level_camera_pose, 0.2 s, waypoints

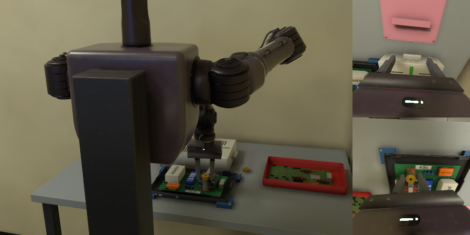R 80 589 1211, 0 100 0, -98 0 17, 34. L -79 579 1562, 0 100 0, 29 0 96, 85. Base. Camera 1503, -1 30 95, 100 3 0
R520647553500600500402500517034 L480645640500600500529500596085 B500500500

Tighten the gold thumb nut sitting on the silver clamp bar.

R520647553500600500405500470034
